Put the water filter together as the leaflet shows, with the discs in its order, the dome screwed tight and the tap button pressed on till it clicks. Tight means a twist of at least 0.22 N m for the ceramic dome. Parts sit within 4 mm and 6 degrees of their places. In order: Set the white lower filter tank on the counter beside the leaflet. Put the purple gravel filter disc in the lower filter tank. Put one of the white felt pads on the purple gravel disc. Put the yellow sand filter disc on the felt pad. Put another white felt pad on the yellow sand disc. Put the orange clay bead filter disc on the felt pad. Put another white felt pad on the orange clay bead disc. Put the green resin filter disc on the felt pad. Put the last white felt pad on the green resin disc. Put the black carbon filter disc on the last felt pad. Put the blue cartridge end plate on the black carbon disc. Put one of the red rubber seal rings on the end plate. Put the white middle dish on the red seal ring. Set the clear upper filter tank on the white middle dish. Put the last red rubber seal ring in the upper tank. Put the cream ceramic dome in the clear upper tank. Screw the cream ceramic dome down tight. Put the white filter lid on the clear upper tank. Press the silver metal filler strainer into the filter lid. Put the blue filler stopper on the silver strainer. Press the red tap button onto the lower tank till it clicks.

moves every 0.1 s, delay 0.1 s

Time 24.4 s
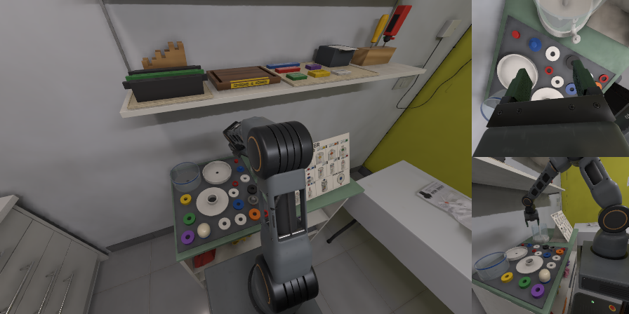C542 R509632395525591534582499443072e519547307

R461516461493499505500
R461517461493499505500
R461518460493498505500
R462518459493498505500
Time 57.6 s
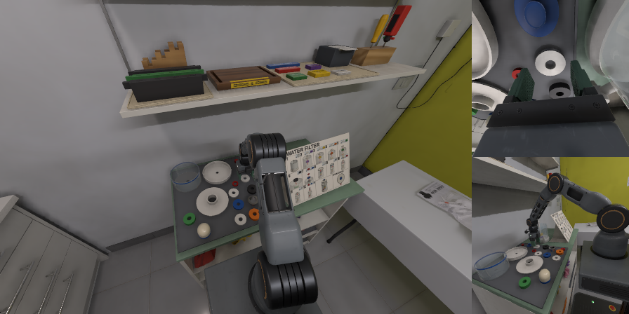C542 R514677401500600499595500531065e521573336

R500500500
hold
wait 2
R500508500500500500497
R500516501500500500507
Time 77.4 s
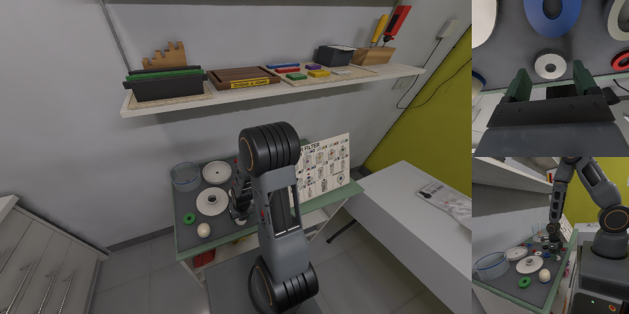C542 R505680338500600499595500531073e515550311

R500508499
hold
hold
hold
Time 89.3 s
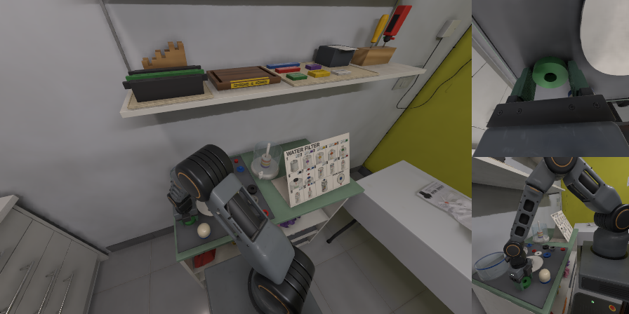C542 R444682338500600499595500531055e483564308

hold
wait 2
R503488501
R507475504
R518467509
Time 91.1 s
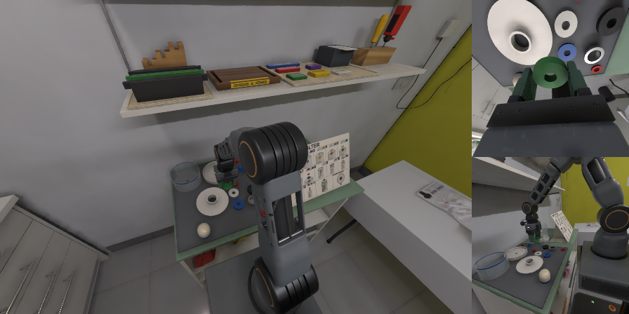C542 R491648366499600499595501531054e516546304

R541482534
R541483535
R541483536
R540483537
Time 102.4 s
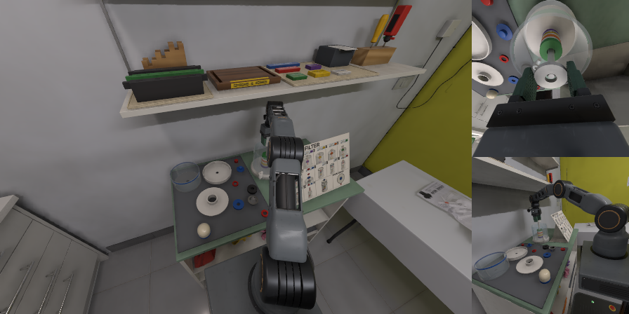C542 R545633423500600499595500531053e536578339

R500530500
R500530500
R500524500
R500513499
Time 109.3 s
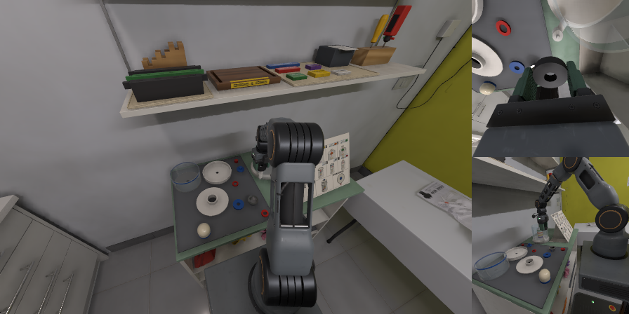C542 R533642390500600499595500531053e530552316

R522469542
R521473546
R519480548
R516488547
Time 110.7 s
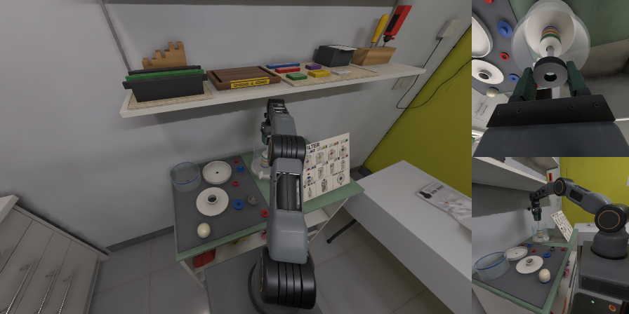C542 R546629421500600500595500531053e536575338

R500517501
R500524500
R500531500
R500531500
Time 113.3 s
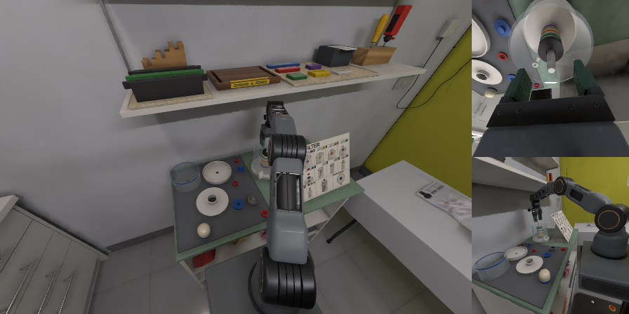C542 R545630419501600499595499532074e536574337

R478504459500494500500
R472513453500492500500
R470519454500491501500
R469524456499489501500
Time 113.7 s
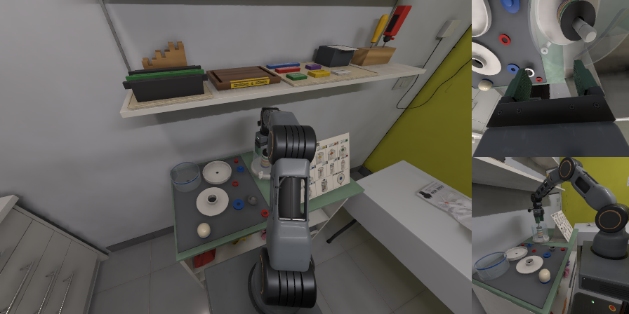C542 R536633403501600500591499541074e532559324

R468527457499488500500
R469528458500488500500
R469530459500488501500
R470531460499488501500
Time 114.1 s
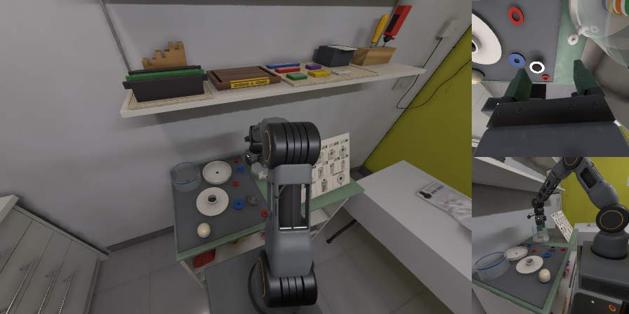C542 R523644385501600500583499555074e527551314

R470533462499489500500
R471535463500489500500
R472537464500490501500
R475539467500491501500
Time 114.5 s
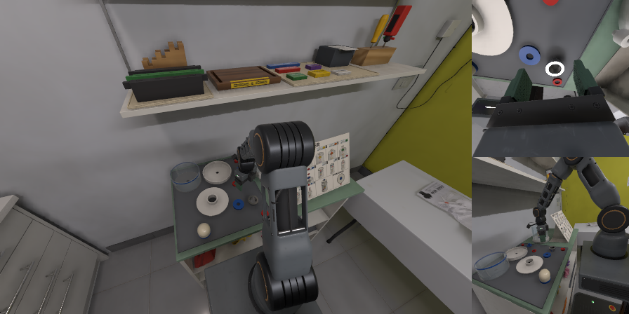C542 R510659369501600500573499568074e522549311

R478540472500493501500
R485534482500496500500
R493525491499498500500
R498514497
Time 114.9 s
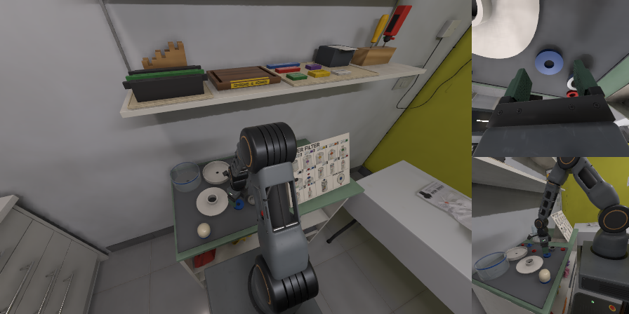C542 R502674359501600500567500574074e516552315

hold
hold
hold
hold
R500508500
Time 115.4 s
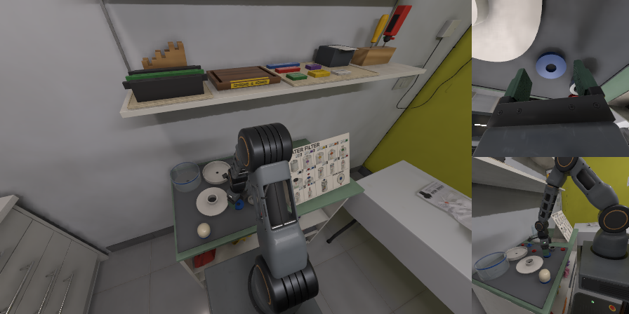C542 R502676359500600499567500575074e515554317

R500516500
R500518500
R500514500
R500508499
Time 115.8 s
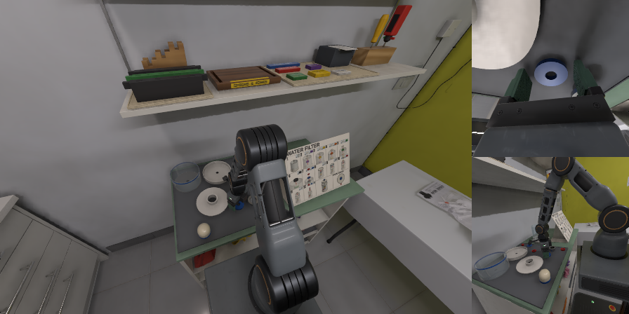C542 R502682359500600499567500575074e514557321

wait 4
R500500500500500500472
hold
hold
hold
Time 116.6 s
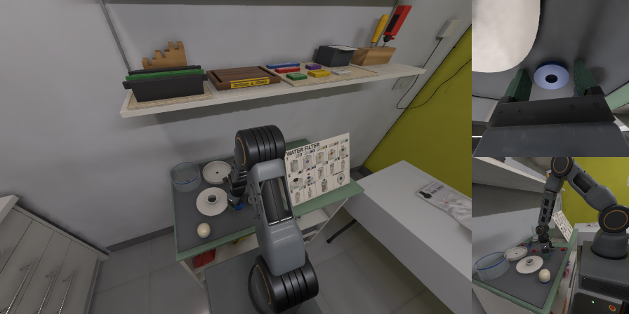C542 R502683359500600499567500575074e513558322

hold
hold
hold
hold
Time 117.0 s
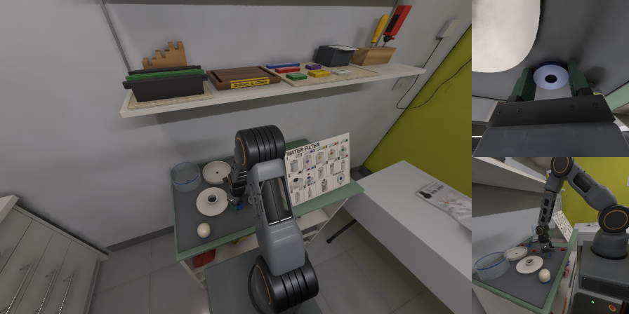C542 R502683359500600499567500575056e513558322

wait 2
R502487503500501500500
R505474506500502500500
R511463514500504500500
R517460523500506500500
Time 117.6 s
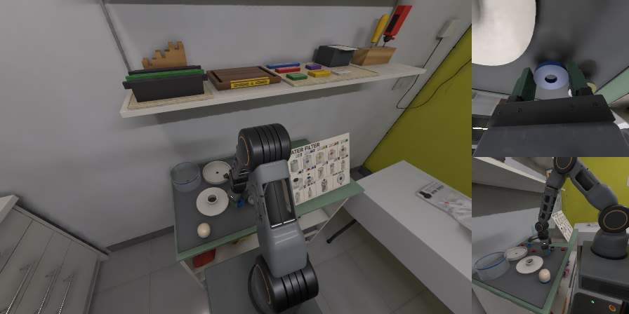C542 R503676360500600499568500573056e515556319

R522459529500507500500
R524461531500508500500
R525463533500509500500
R526465535500510499500
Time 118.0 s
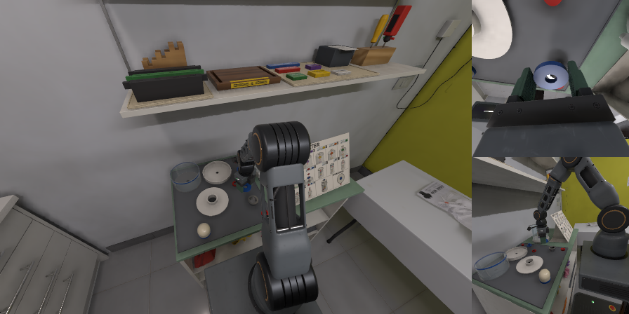C542 R512659372500600499575501566056e521551313

R527466536500511499500
R526467536500511500500
R526469536500510500500
R527470537500510500500
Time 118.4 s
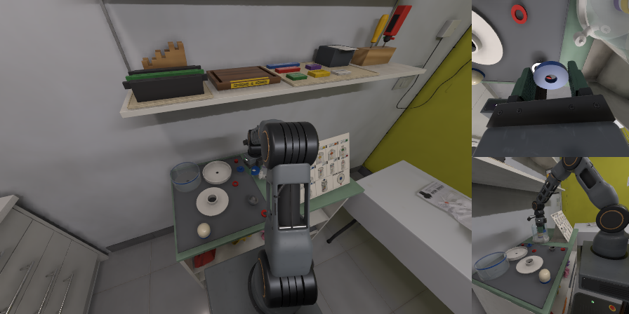C542 R523645387500600499585501553056e526551315

R528471539500510500500
R527472540500510500500
R527475541500509499500
R527478542501508499500
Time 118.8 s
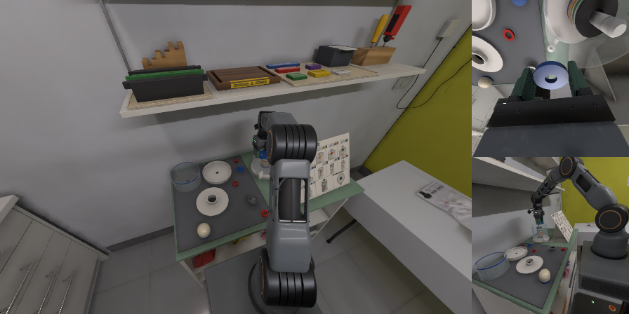C542 R535633403499600499591501541056e531557322

R525485542501507500500
R521493540501506500500
R512504530
R505510518
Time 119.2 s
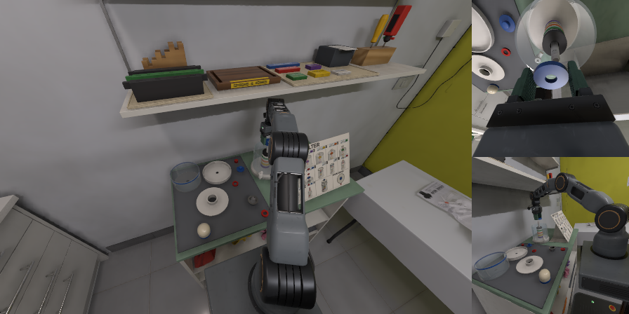C542 R545627420500600499595501532056e535571335

R500509508500500500500
hold
hold
hold
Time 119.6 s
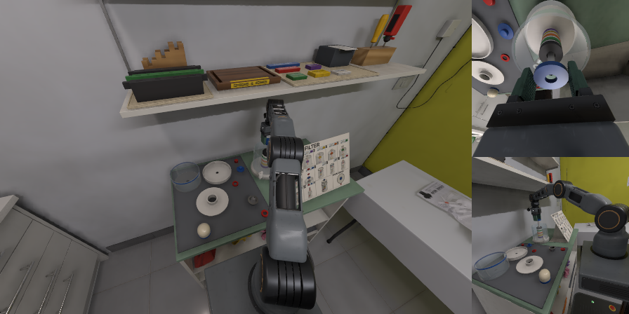C542 R545630423500600499595501531056e536578339

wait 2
R500503500
R500507499
R500511499
R500515500
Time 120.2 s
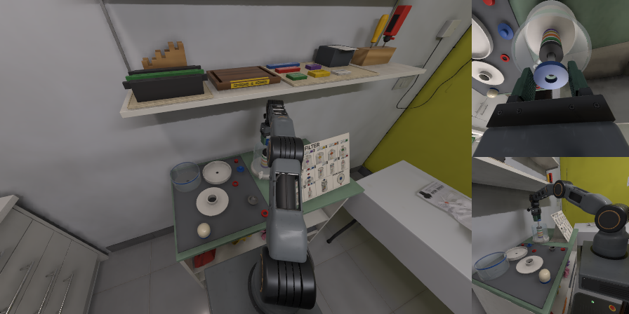C542 R545632423500600499595501531056e536578339

R500522500
R500529500
R500527500
R500522500
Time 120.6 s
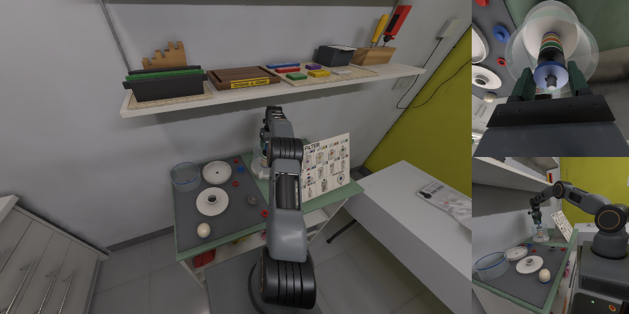C542 R545640423500600499595501531056e536579340

R500512500
hold
R500500500
hold
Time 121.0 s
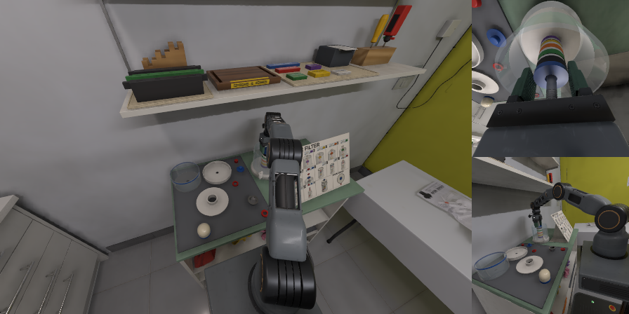C542 R545646423500600499595501531056e536580341

R500500500500500499515
R500499500500500499509
R500499500
hold
hold
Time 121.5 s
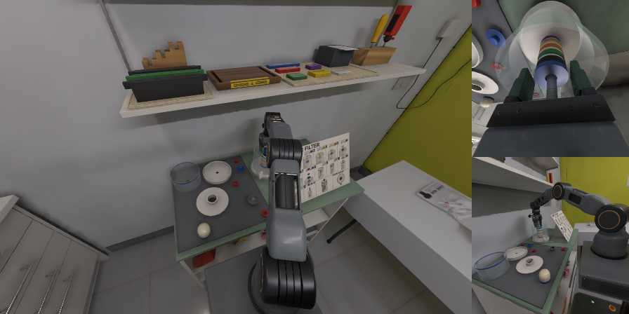C542 R545646423501600499595500531065e536580341

hold
R500486500
R500472500
R500461500
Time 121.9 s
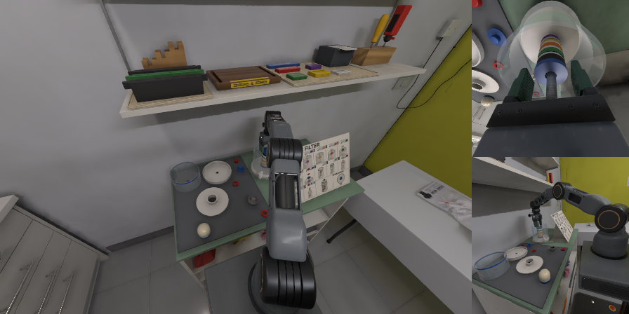C542 R545643423501600499595500531065e536580340

R498461498
R489468493
R478480485
R466495477
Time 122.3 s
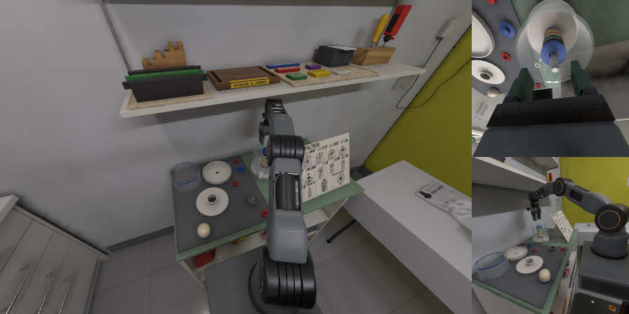C542 R542628421501600499595500532065e535575338

R459507472
R456516470
R457522470500500501500
R459528472
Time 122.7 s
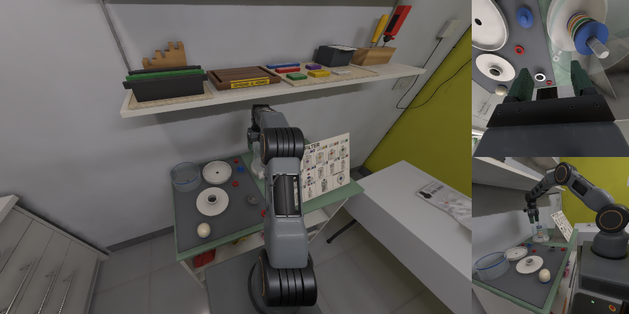C542 R526632409501600499595499531065e528563329

R461533473
R464537476500500500500
R468540478
R472544480
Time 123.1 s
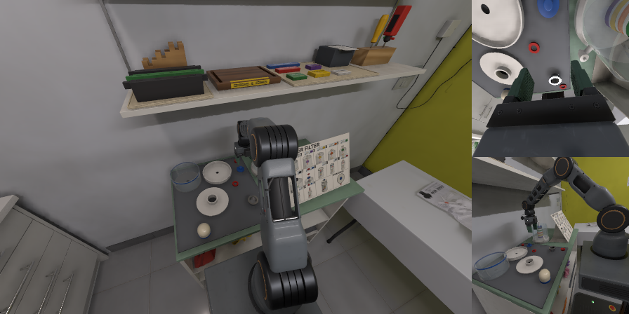C542 R510646399500600500595500531065e522559324

R476548483
R481551487
R487549491
R494539495
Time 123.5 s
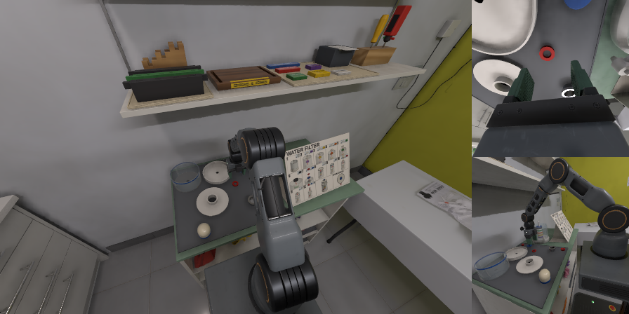C542 R500667392501600499595500531065e516563328

R498527498
R499514499
hold
R500500500
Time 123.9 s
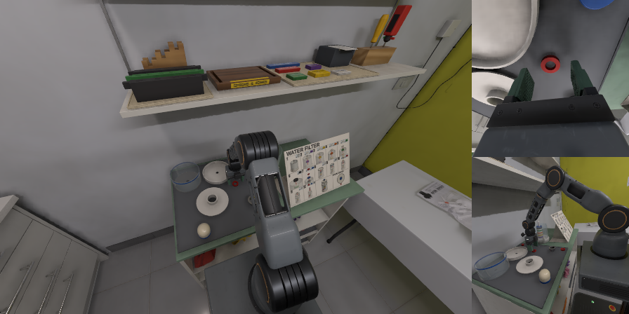C542 R499677391500600500595500531065e514569332

hold
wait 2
R500508500500500500488
R501515500
R501518500
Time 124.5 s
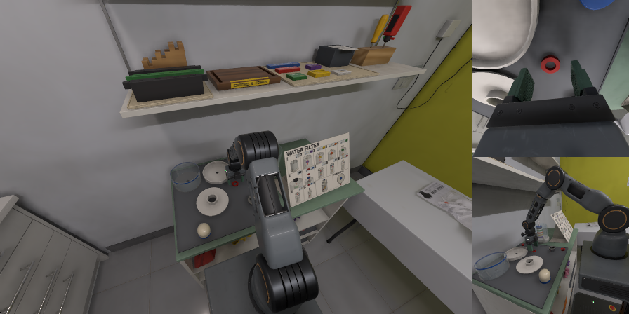C542 R499678392500600500595500531065e514569333

R500513500
R500508500
hold
hold
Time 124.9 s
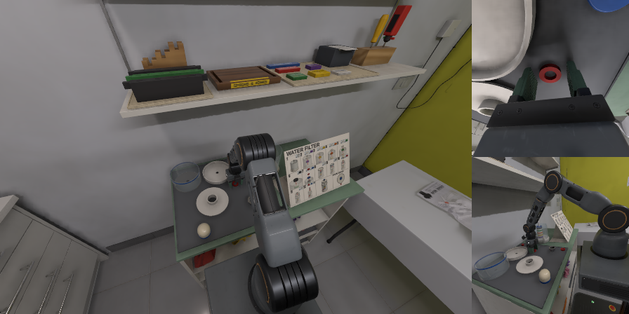C542 R499683392500600499595500531053e513573335

hold
hold
R500500500500500500471
hold
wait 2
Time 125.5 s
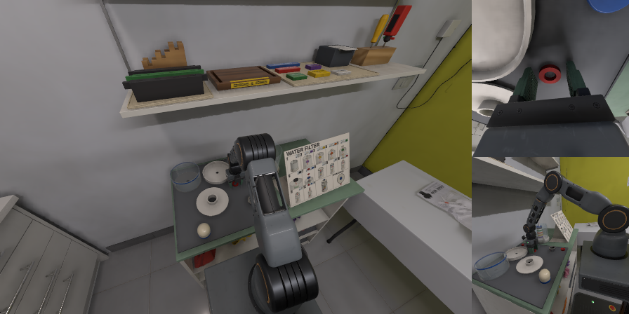C542 R499683392500600500595500531047e513573335

hold
hold
hold
hold
R500485501
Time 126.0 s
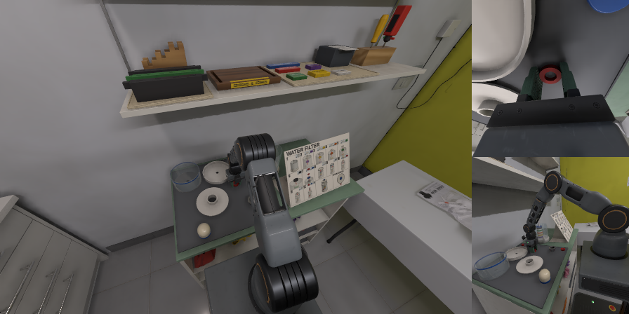C542 R499683392500600500595500531034e513573335

R501469502
R504454507
R508448512
R512447519
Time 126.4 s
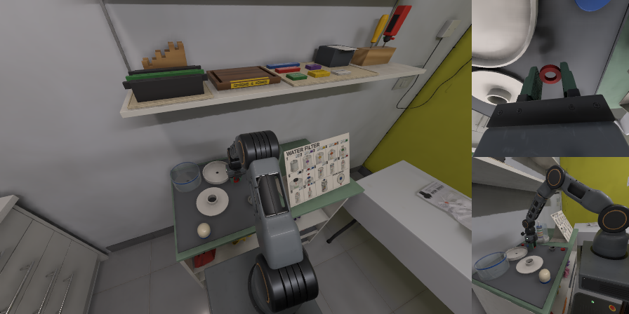C542 R500673393500600500595500531034e515567331

R517449524
R521452528
R525455530
R529459530
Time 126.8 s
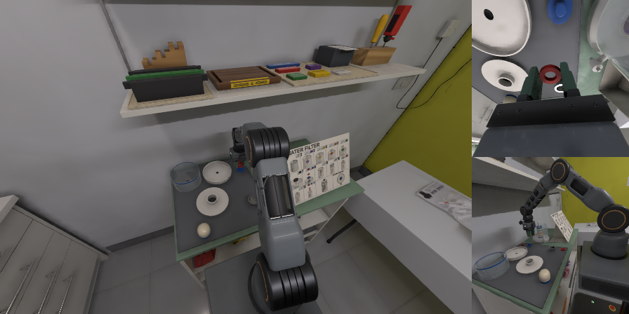C542 R507651402500600500595500531034e519563328

R533462531
R537465530
R541468528
R546472523
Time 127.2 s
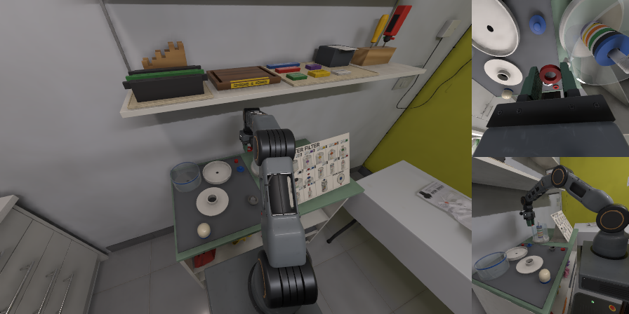C542 R520634414500600499595500532034e525567332

R549477518
R545489510
R538502504
R524513500
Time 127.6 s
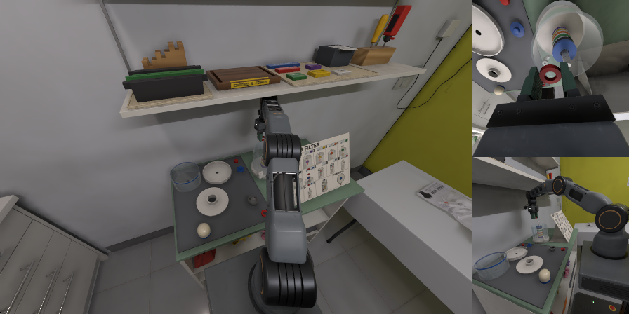C542 R539625422500600499595500532034e533575338

R512517499
R503513499
hold
hold
